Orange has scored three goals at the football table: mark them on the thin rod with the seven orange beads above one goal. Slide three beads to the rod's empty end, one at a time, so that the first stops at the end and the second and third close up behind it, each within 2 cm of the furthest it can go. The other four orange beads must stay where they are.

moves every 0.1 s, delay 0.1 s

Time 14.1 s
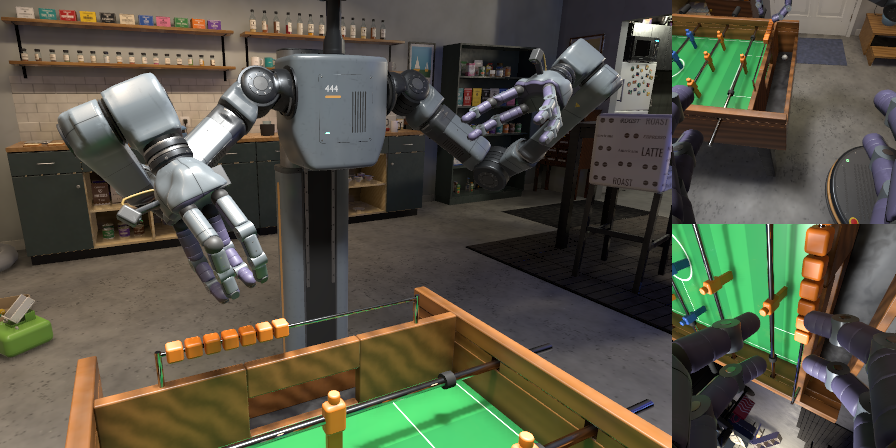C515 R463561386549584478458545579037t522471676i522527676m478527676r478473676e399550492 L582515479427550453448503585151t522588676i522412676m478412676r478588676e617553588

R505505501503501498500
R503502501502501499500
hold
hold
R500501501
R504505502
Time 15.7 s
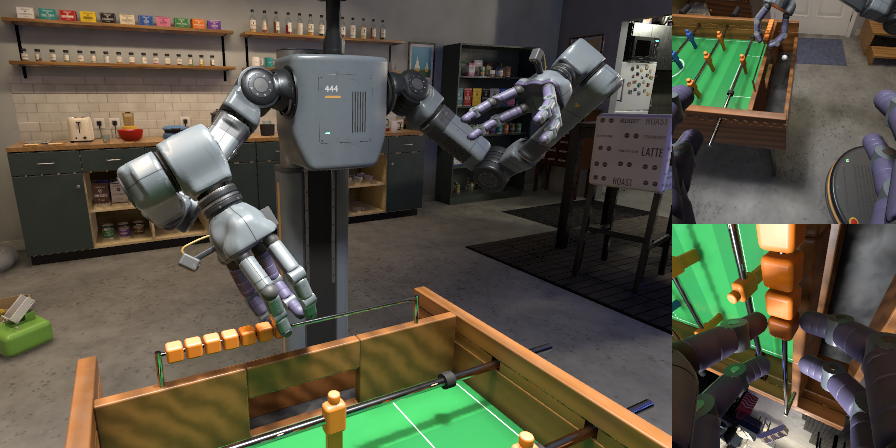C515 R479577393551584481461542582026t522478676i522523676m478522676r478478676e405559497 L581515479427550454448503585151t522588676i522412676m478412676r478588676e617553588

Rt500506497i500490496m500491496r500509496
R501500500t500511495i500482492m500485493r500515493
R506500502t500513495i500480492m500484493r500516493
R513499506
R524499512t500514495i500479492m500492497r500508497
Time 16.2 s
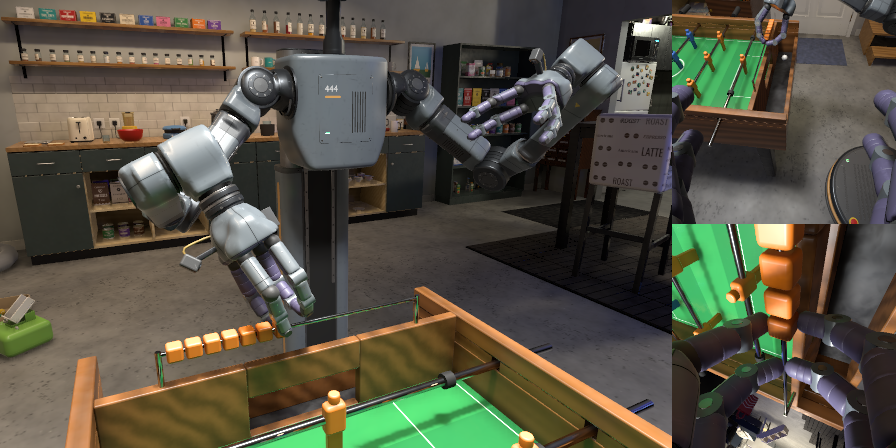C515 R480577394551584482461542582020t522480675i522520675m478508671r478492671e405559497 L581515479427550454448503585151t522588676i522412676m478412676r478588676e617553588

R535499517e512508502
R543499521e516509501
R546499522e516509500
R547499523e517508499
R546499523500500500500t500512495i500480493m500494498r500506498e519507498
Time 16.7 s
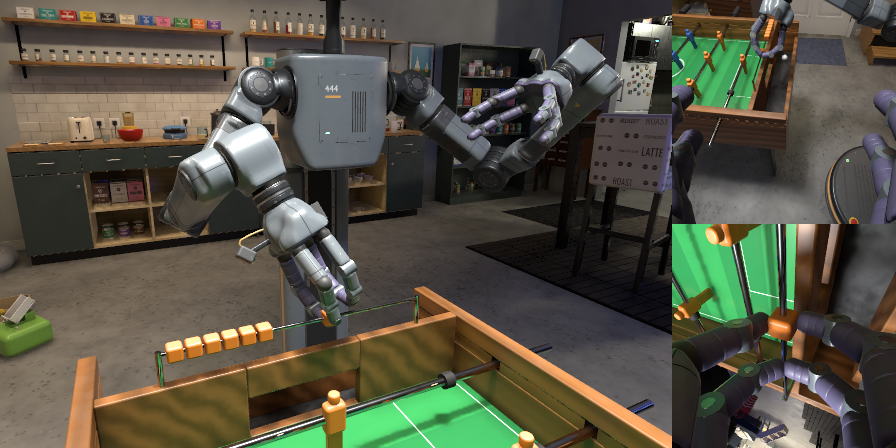C515 R499577403551584481461542582020t522481675i522520675m478507671r478493671e412563497 L582515479427550453448503585151t522588676i522412676m478412676r478588676e617553588

R545499522e519506498
R541499520i500482493m500495498r500505498e519506498
R534499517e516505499
R527500514t500511496i500483493m500496498r500504498e513504500
R518499509i500483494
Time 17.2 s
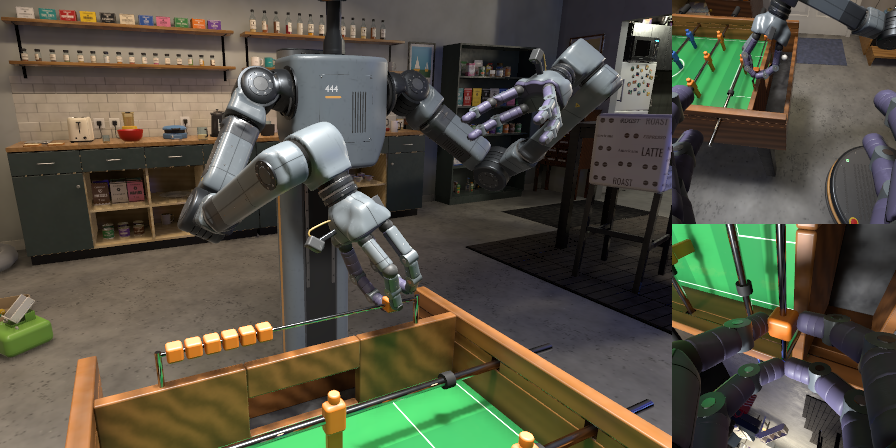C515 R522577414550585482461541582020t522481675i522520675m478508671r478492671e422566495 L582515479427550454448503585151t522588676i522412676m478412676r478588676e617553588

R510499506t500508497i500487496m500497499r500503499
R504500503t500503499i500496499m500499500r500501500
R502500501t500499500i500501500m500501500r500499500
Rt500498500i500502500m500502500r500498500
R501500501t500497500i500503500m500503500r500497500
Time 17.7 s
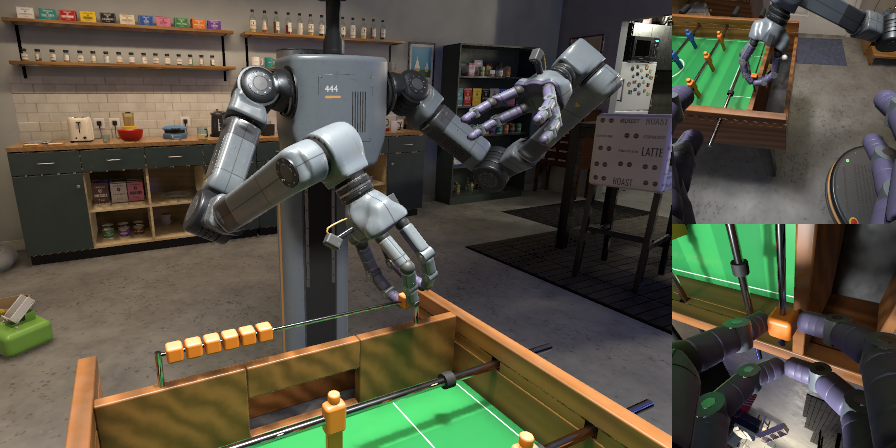C515 R528577416550584481461541582022t522480676i522521676m478508672r478492672e425566495 L581515479427550454448503585151t522588676i522412676m478412676r478588676e617553588

Rt500496500i500504500m500504500r500496500
Rt500493500i500507500m500513502r500487502
Rt500496500i500504500m500514503r500486503
Rt500497500i500503500m500513503r500487503
Rm500508502r500492502
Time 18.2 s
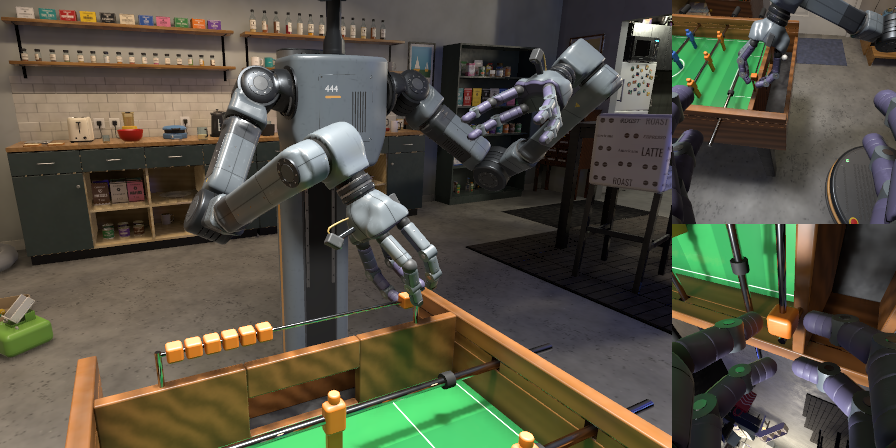C515 R528577417551584482461542582036t522473676i522527676m478519673r478481673e425566495 L582515479427550453448503585151t522588676i522412676m478412676r478588676e617553588

Rm500505502r500495502
hold
hold
R492500497
R483500492
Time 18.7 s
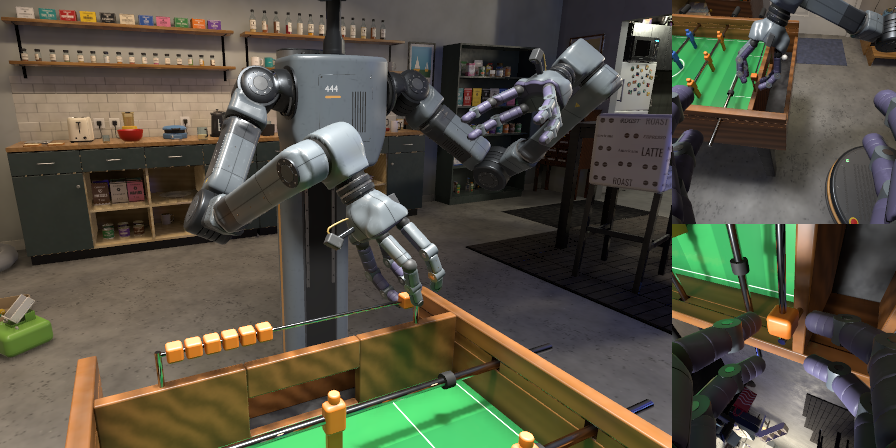C515 R528577417551584482461542582037t522472676i522528676m478528676r478472676e425566495 L582515479427550453448503585151t522588676i522412676m478412676r478588676e617553588

R469499485
R458499479e481496503
R452500477e480495504
R451501477e480494503
R451500476e480492502
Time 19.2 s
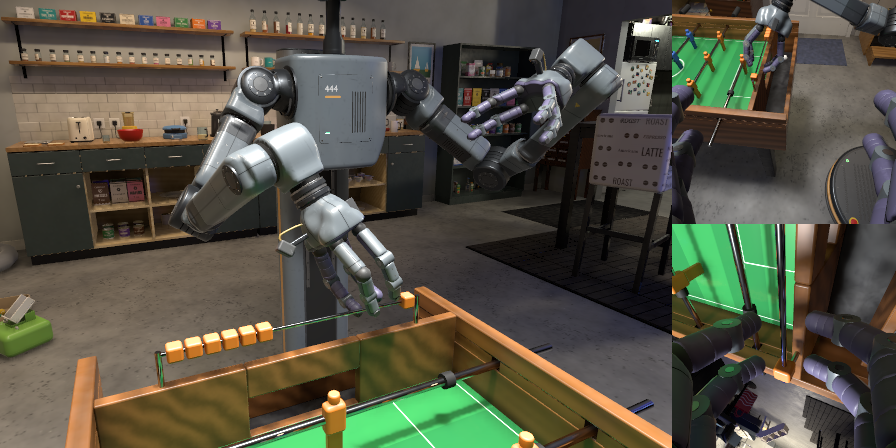C515 R507577407551584481461542582037t522472676i522528676m478528676r478472676e416564496 L581515479427550454448503585151t522588676i522412676m478412676r478588676e617553588

R451500477e482492501
R452500477e484491500
R455500478e486491499
R461500481e488492499
R470500485499500500500t500504500i500496500m500495500r500505500e491494499
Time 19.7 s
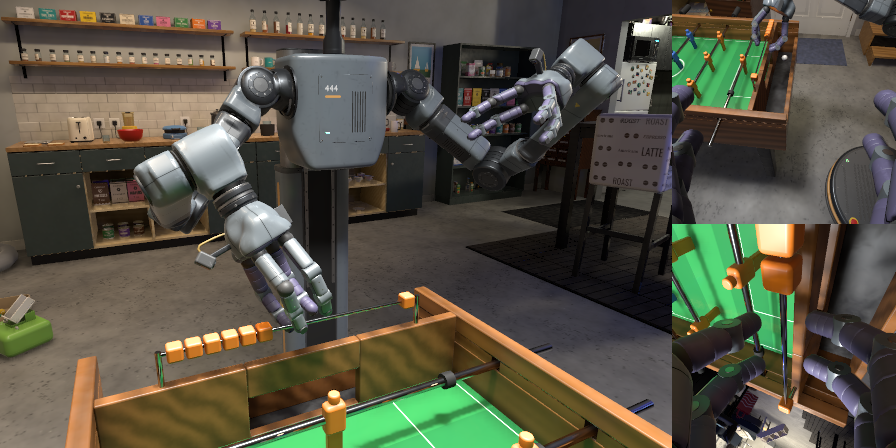C515 R482577395551584482461542582037t522472676i522528676m478528676r478472676e407560497 L581515479427550453448503585151t522588676i522412676m478412676r478588676e617553588

R480500490t500510500i500490500e494496499
R488500494i500494500m500495500r500505500e497498499
Rt500504500i500495500m500495500r500505500
R498499499t500499500i500500499m500495500r500505500
Rt500504499i500494498m500495498r500505498
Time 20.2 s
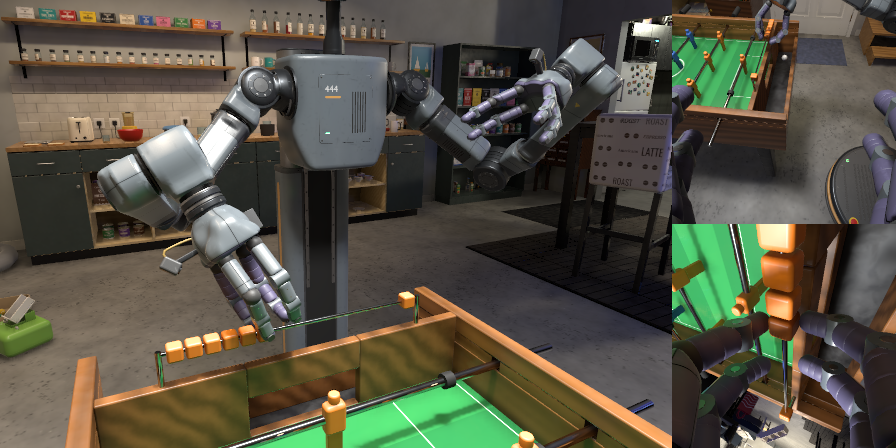C515 R474577391551584481461542582024t522480676i522523676m478522676r478478676e404558496 L582515479427550453448503585151t522588676i522412676m478412676r478588676e617553588

Rt500510496i500485495m500489495r500511495
R501500501t500515494i500478492m500483492r500517492
R506500503t500515494i500478491m500484493r500516493
R513500507t500515494i500478491m500489496r500511496
R525499512i500479492m500494498r500506498
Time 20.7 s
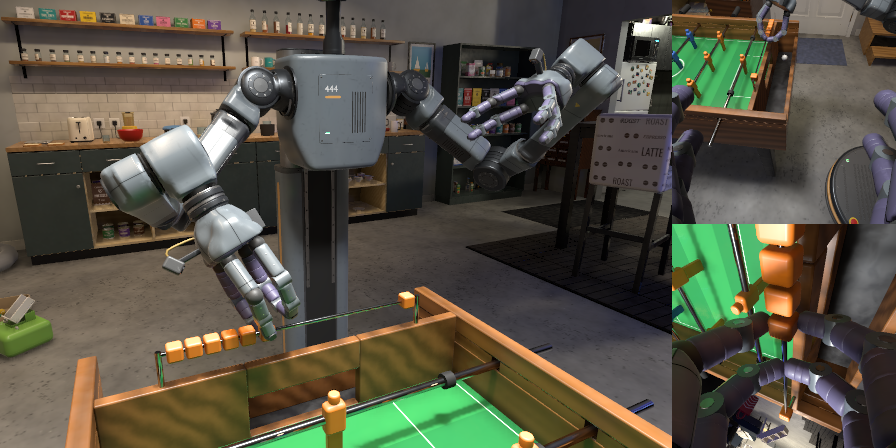C515 R475577391551584481461542582020t522481675i522520675m478508670r478492670e404558496 L581515479427550454448503585151t522588676i522412676m478412676r478588676e617553588

R536499517t500514495i500480493
R543499521500500500500i500481493m500496499r500504499e514509502
R546500522t500512495i500482493m500497499r500503499e517510501
R547500523500500500500t499512495i500483494m500498499r500502499e517509500
R546500523t499510496i500485495m500499500r500501500e517508499
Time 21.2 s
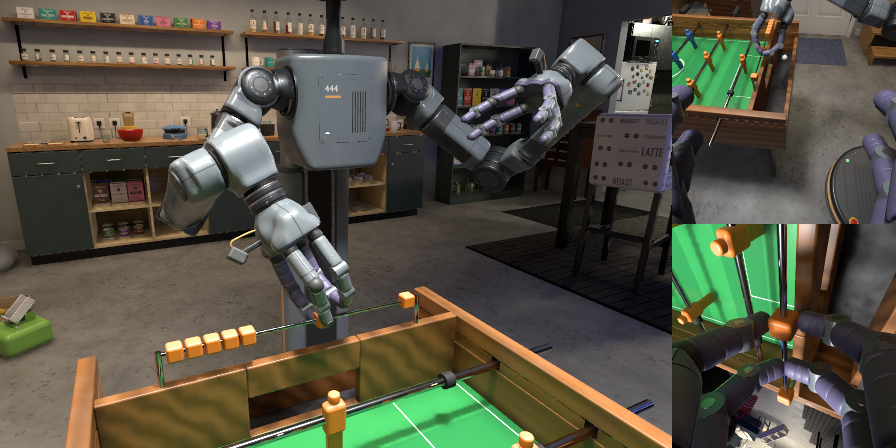C515 R496577402550584481461542582020t523481676i522520675m478508671r478492671e410561497 L582515479427550454448503585151t522588676i522412676m478412676r478588676e617553588

R545500522i500486495m500500501r500500501e518507499
R541500520t500509497i500487496m500501501r500499501e518506499
R534500517e515505499
R527499514t500508497i500488496m500501500r500499500e512504499
R526499514m500502501r500498500e511504500
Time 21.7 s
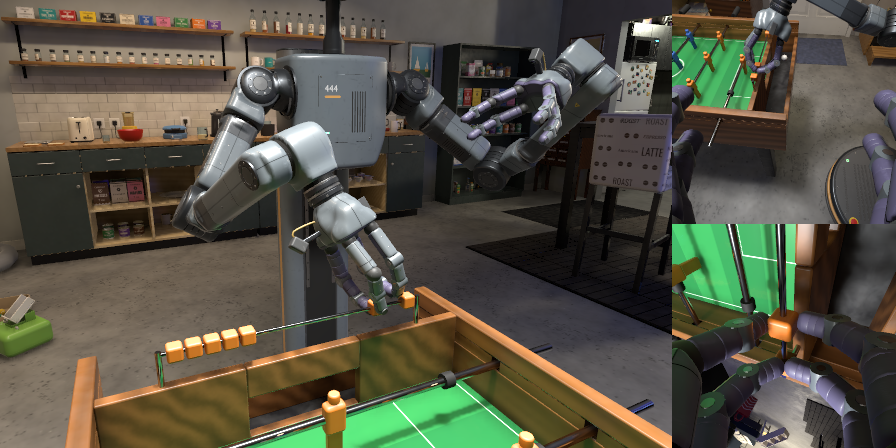C515 R514577410549585480461541582020t522481676i522520675m478509671r478491672e418564496 L581515479427550454448503585151t522588676i522412676m478412676r478588676e617553588

R529499515t500506498i500492498r500499500e511504500
R530498515t500502499i500497499m500500501e511504501
R531498516t500499500i500501500m500501501
R506498503500500501500
hold
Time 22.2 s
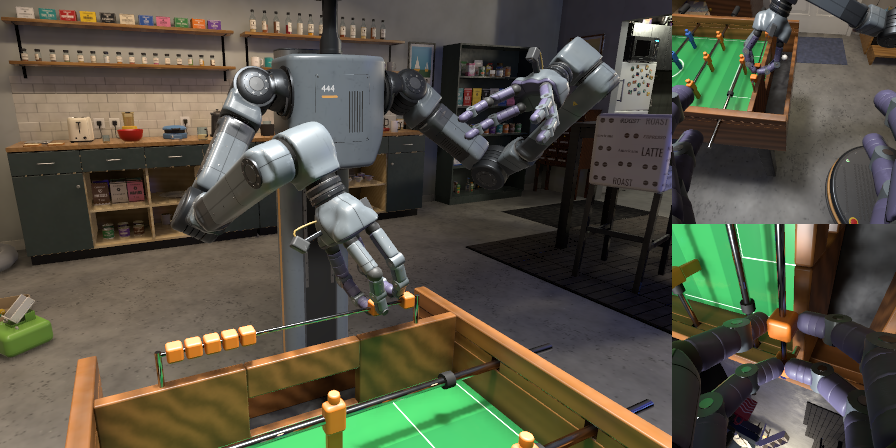C515 R515577410548586480461541582023t522479676i522521675m478509670r478490672e419564495 L580515478427551454448503585151t522588676i522412676m478412676r478588676e617553588

R507499503t500501500m500501501 L506501503
R507500504e504505503 L500500499
R506500503i500498500m500500502e504504504 L497500497
R506499503
R505499503i500497500
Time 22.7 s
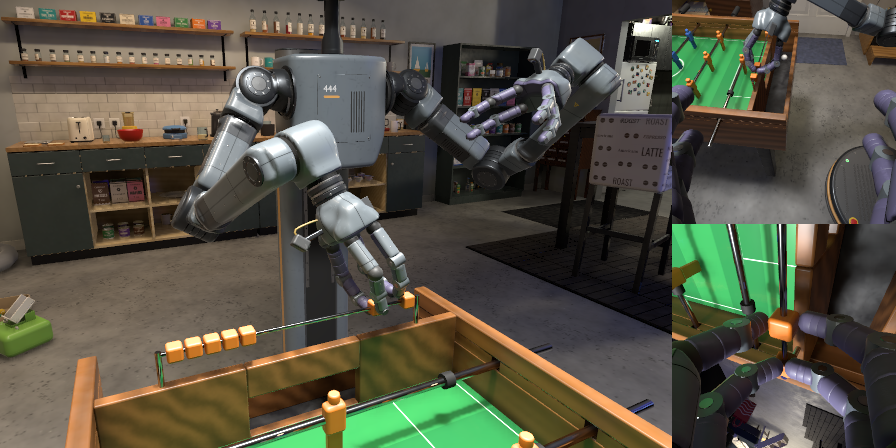C515 R515577410547586480461541582024t522479676i522522676m478510670r478489672e419564495 L581515479427550454448503585151t522588676i522412676m478412676r478588676e617553588

R504500503
R503500502t500502499 L501500500
R502500501i500497499
R501500501
R500500501
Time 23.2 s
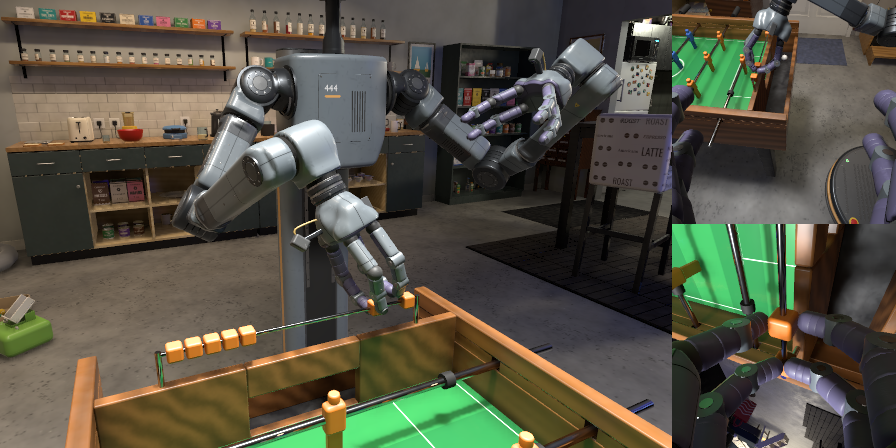C515 R514577410547586480461541582023t522479676i522521676m478509671r478489672e418564495 L581515479427550454448503585151t522588676i522412676m478412676r478588676e617553588

R500500500
R499500500500499498500m500509505r500494503
R497499499503497493500t500506498i500492497m500502502r500500501
R497499499506494488500t500511496i500485495m500495499r500507498
R497499499506493487500i500485495m500490496r500511496
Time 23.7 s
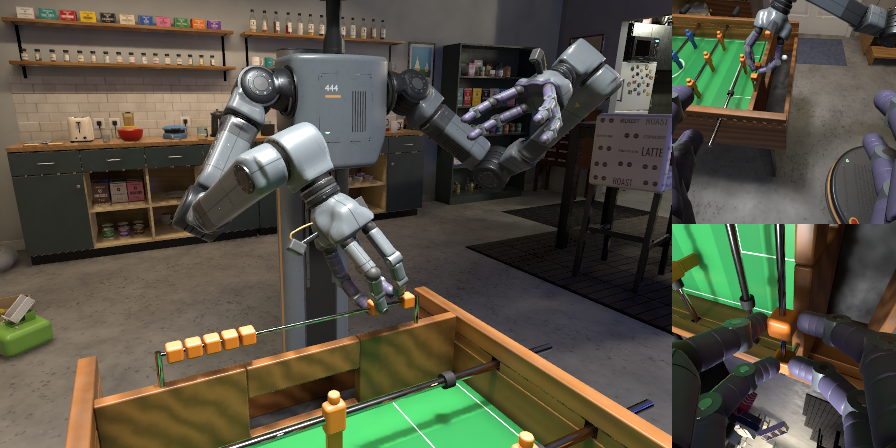C515 R514577410553583484461541582022t522480676i522520675m478513674r478487674e418565496 L582515479427550454448503585151t522588676i522412676m478412676r478588676e617553588

R500499500505494488500t500506498i500492498m500498500r500502500
R508499504503497493500t500504499i500495499m500504502r500497502
R516499508r500496502e509505502
R518500509t500503499i500496499m500504501r500496501e509505502
R514500507t500502499i500497499m500502500r500498500
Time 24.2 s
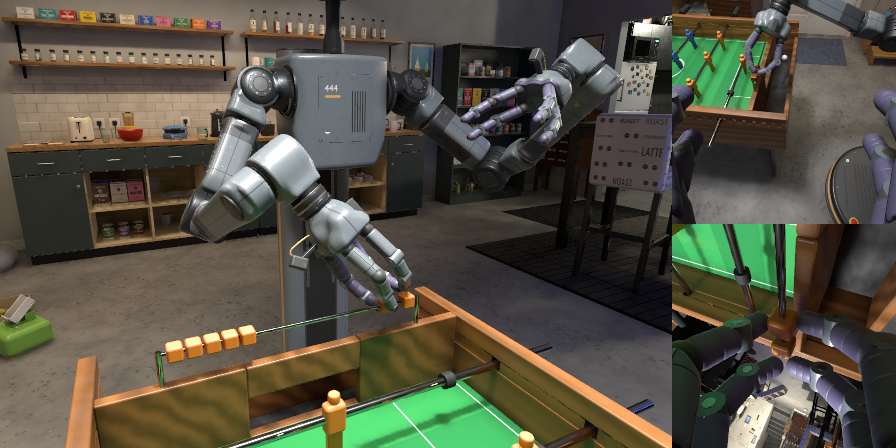C515 R519576413565576493461541582021t522479676i522520676m478511674r478489674e421567498 L581515479427550454448503585151t522588676i522412676m478412676r478588676e617553588

R507500504t500501500i500499500m500499500r500501500
Rt500499500i500501500
R501500501t500498500i500502500m500500499r500500499
Rt500497500i500504500m500503500r500497500
R501500500t500496500i500505500m500506500r500494500
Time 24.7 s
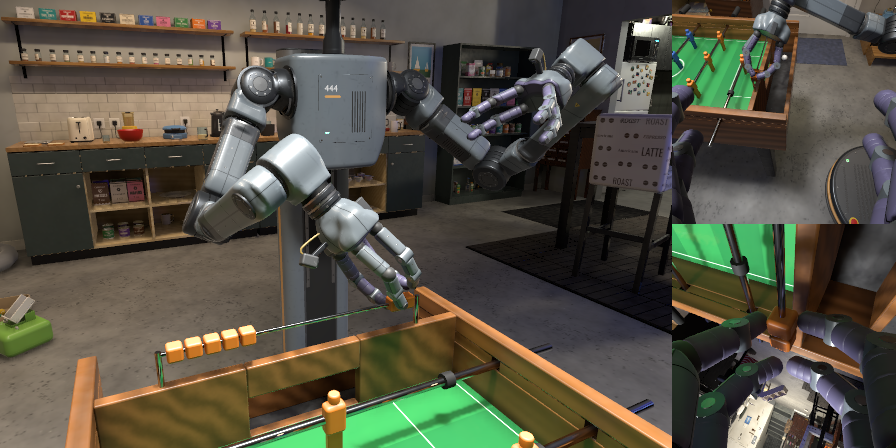C515 R521576414565576493461541582025t522477676i522522676m478511673r478489674e422568499 L581515479427550454448503585151t522588676i522412676m478412676r478588676e617553588

Rt500494500i500507500m500513502r500486502
Rt500496500i500504501m500513502r500487502
Ri500502500r500489501
Rm500506501r500494501
hold
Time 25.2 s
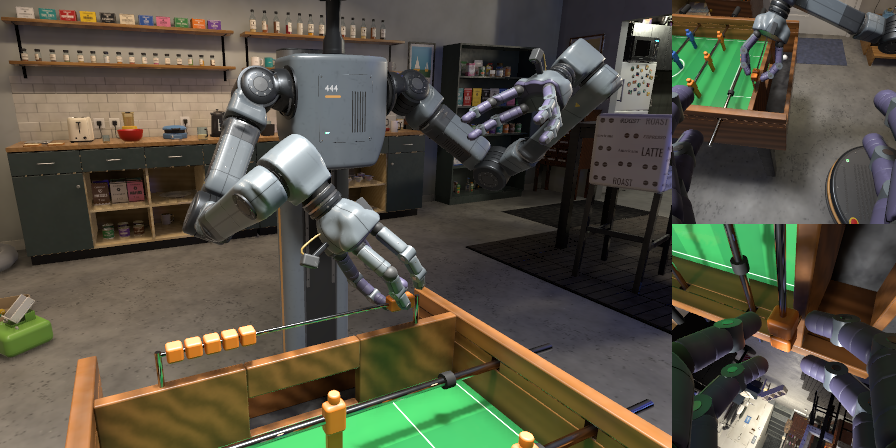C515 R522576414565576493461541582037t522472676i522528676m478525675r478474675e422568498 L582515479427550453448503585151t522588676i522412676m478412676r478588676e617553588

hold
R499500500501500501500
R494500496504501504500m500501500
R486499490506502508500
R471499483505501506500
R458499479e487491494
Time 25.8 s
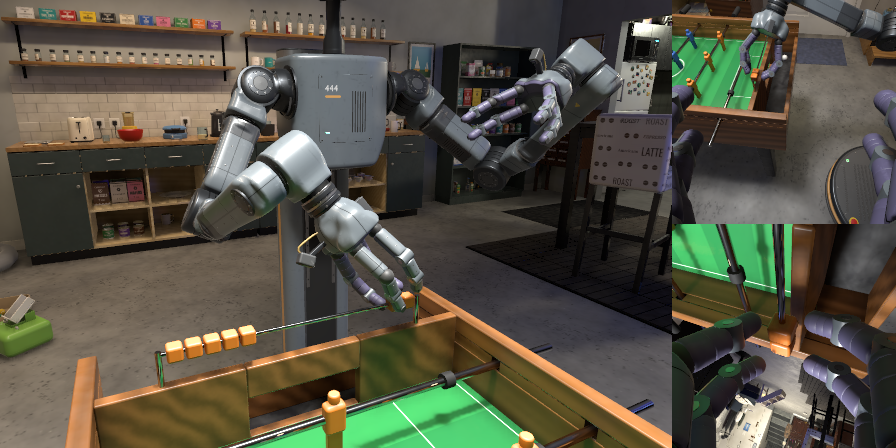C515 R519576412560580496460535585037t522472676i522527676m478528676r478472676e423565495 L582515479427550453448503585151t522588676i522412676m478412676r478588676e617553588

R452500477e484493498
R451500477e484492498
R451500476e484490497
R452500476e485489496
R453500476e486488495
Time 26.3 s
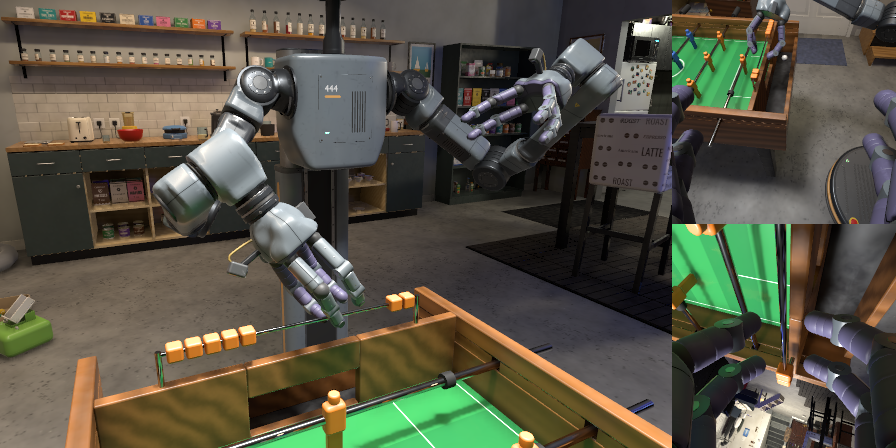C515 R493576400559581498459532585037t522472676i522527676m478528676r478472676e414560492 L581515479427550453448503585151t522588676i522412676m478412676r478588676e617553588

R454500478e487488494
R461499482e490489495
R470499485499500500500t500506499i500496500m500496500r500504500e493491495
R480500490i500495500m500490500r500505500e495494497
R488500494t500506499m500494500r500505500
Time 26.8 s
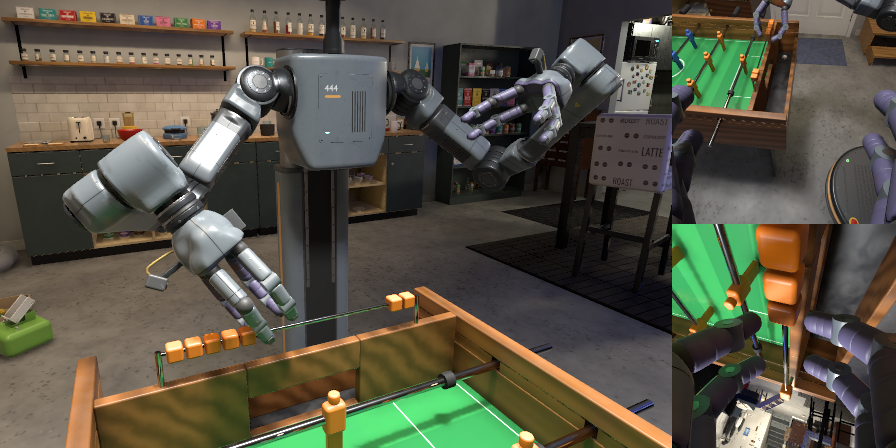C515 R471576389559580498459533585035t522473676i522527676m478528676r478473676e408554489 L581515479427550453448503585151t522588676i522412676m478412676r478588676e617553588

R495500497t500505500i500495500m500495500r500505500
Rt500504500i500495500m500497500r500505500
Rt500500499i500498499m500498499r500502499
Rt500503498i500492497m500492497r500507497
R501500501t500508496i500484494m500485494r500514494
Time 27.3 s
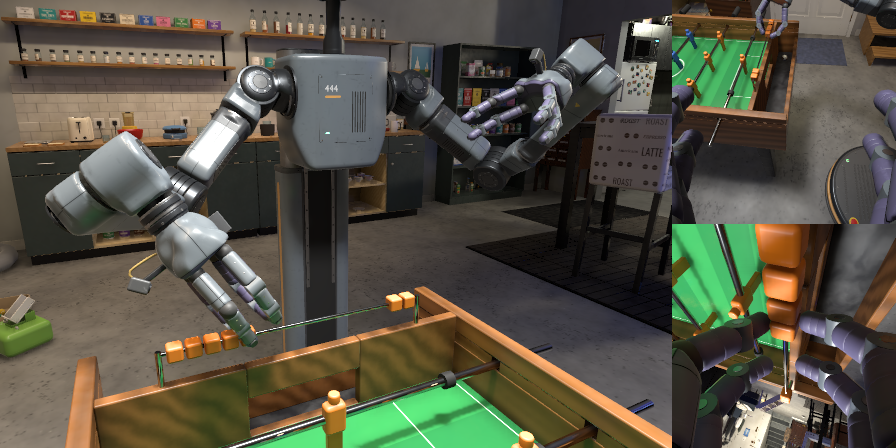C515 R468576387559581497459533585023t522480676i522522676m478519676r478480676e408553489 L581515479427550454448503585151t522588676i522412676m478412676r478588676e617553588

R506500503t500512496i500479492m500481493r500518493
R513499506t500511496m500486494
R525499511t500513496i500480493m500491497r500509497
R536499517500500500500i500479492m500491497
R543499521e512513506
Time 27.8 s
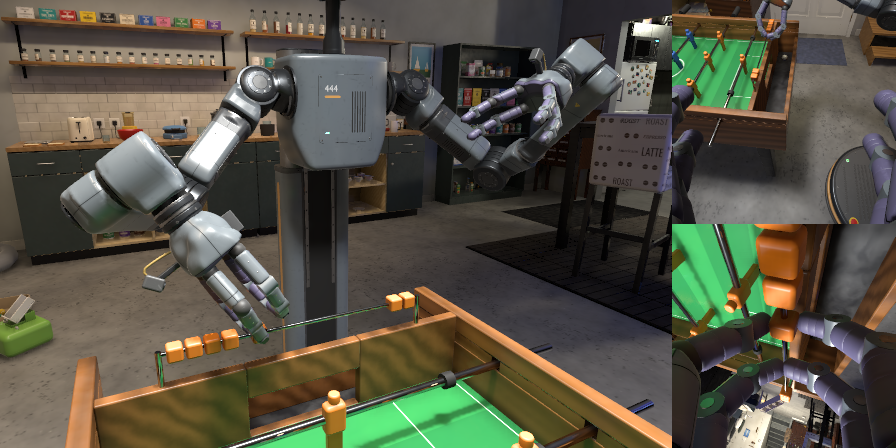C515 R473577390559581497459533585019t522482674i522520675m478507671r478492671e408555490 L581515479427550454448503585151t522588676i522412676m478412676r478588676e617553588

R546500522t500511496i500480493m500493497r500507497e515513506
R547499523500500500500t500509496i500483494m500496498r500505498e515512505
R546499523t500507497i500485495m500498499r500503499e515510504
R544500522t500506498i500487496m500499500r500501500e515509503
R541500520i500488496m500499500r500500501e515508502
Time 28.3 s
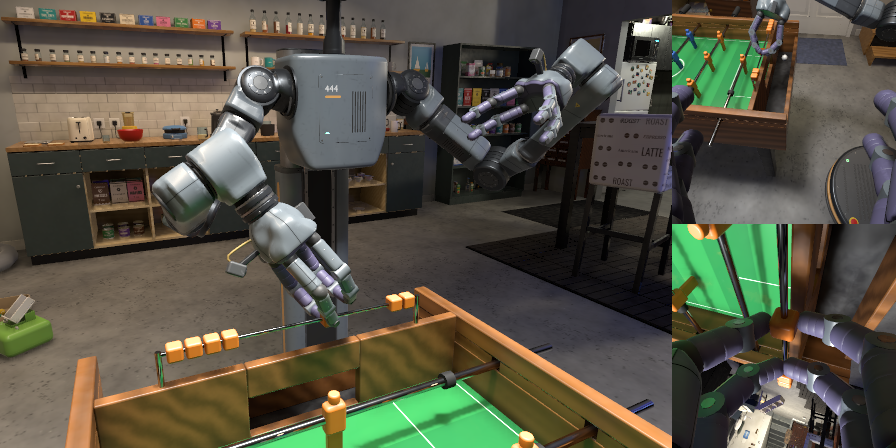C515 R498576402558581497459532586019t522482675i522520676m478507672r478491672e416561493 L582515479427550454448503585151t522588676i522412676m478412676r478588676e617553588

R535499517i500489496m500500499e514506501
R527499513t500505498i500491497m500501500r500499500e511504501
R518499509t500502499i500495498m500505501r500495501
R510499505i500496499m500504502r500497501
R505500502t500501500i500498500m500501501r500500501
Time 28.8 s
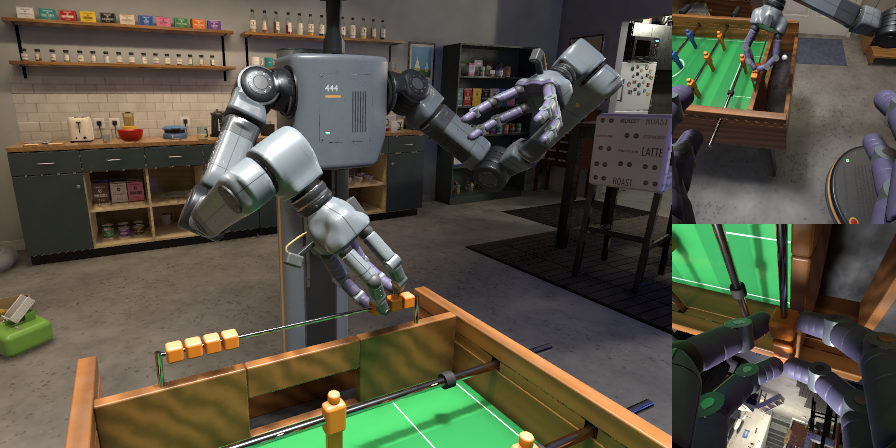C515 R515576410558581497459532585020t522481675i522521676m478508672r478489673e422564493 L582515479427550454448503585151t522588676i522412676m478412676r478588676e617553588

R502500501t500499500i500501500m500499500r500502500
Rt500498500i500502500m500500499r500500499
Rt500497500i500503500m500502500r500498500
Rt500496500i500504500m500504500r500496500
Rt500494500i500507499m500514502r500487501
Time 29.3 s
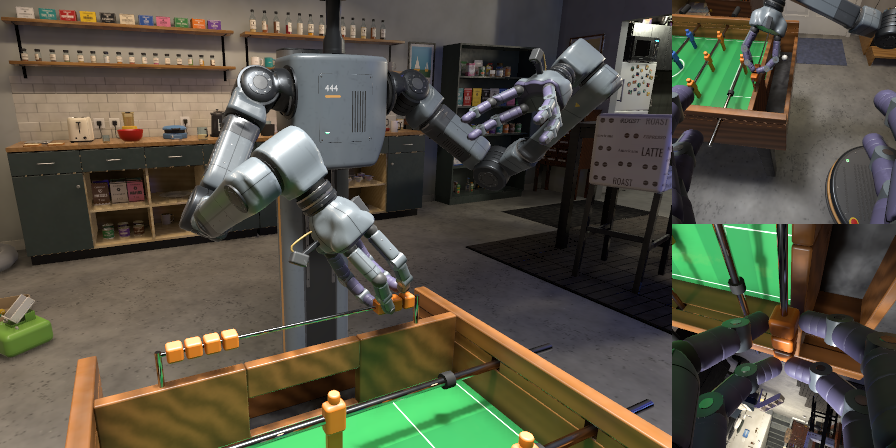C515 R517576411559581497459532585025t523479675i522523676m478509672r478488673e423564493 L582515479427550453448503585151t522588676i522412676m478412676r478588676e617553588

Rt500495500i500504500m500519503r500487502
Rt500496500m500519504r500489502
Rm500509502r500494501
Rm500502501r500497501
hold
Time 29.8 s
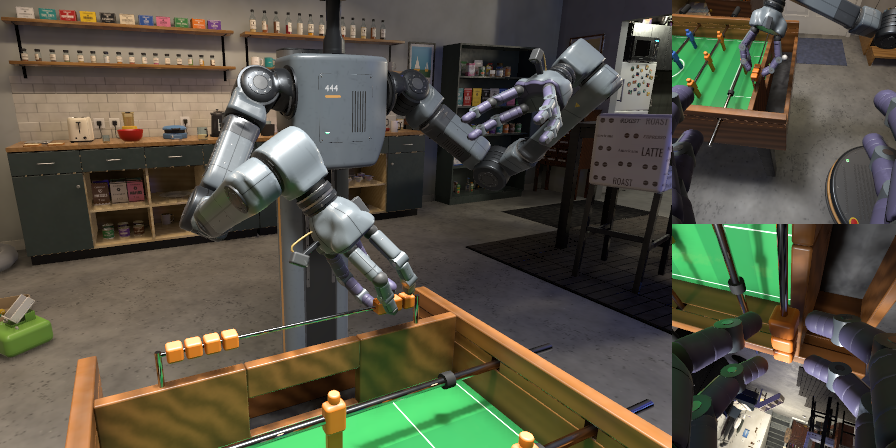C515 R517576411559581497459532585037t523472676i522528676m478529676r478474675e423564493 L582515479427550453448503585151t522588676i522412676m478412676r478588676e617553588

hold
R500492500t500491500i500509500m500509500r500490500
R499482502t500483500i500517500m500517500r500482500
R497469505t500480500i500520500m500521500r500479500
R495460509m500515500e500493491
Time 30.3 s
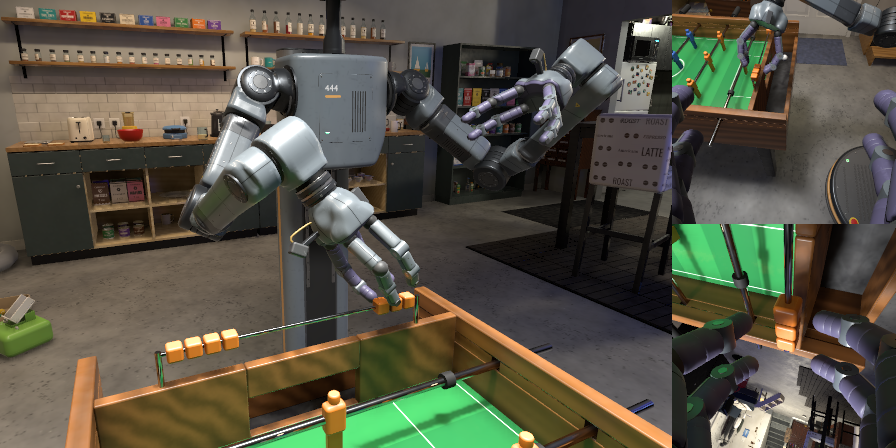C515 R516571411559581497459532585059t523461676i522538676m478538676r478462676e422563492 L582515479427550454448503585151t522588676i522412676m478412676r478588676e617553588

R492457514e499494492
R490459519e493493494
R487464524e479488496
R485470525i500501500e470484497
R488480521e472484499
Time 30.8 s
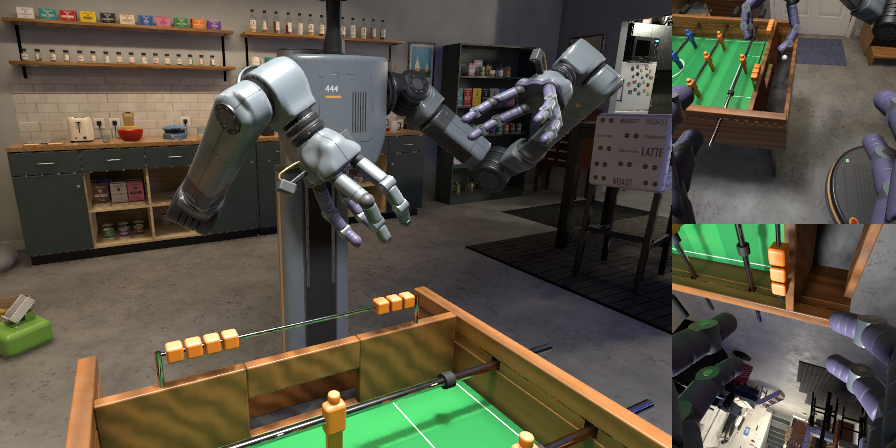C515 R511550421559581496460533585079t523451676i522549676m478549676r478451676e418559489 L582515479427550454448503585151t522588676i522412676m478412676r478588676e617553588

R493488514e483490500
R497495507
hold
hold
hold
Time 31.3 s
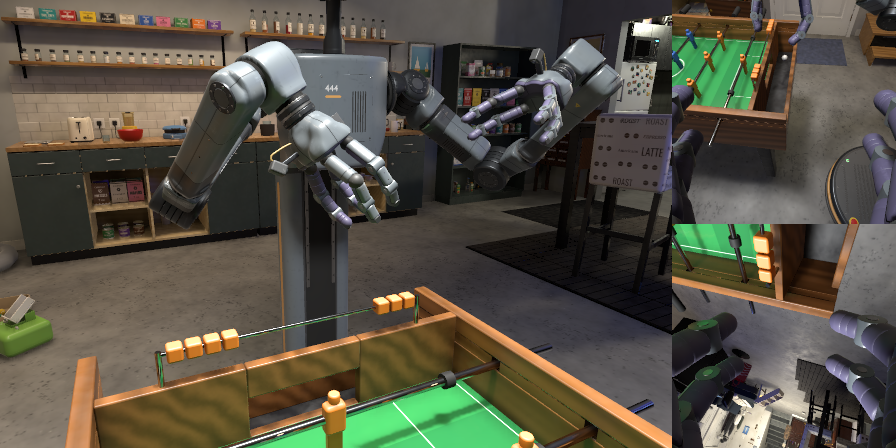C515 R508545426559581497459532585079t523451676i522549676m478549676r478451676e409554489 L582515479427550453448503585151t522588676i522412676m478412676r478588676e617553588

hold
hold
hold
hold
hold
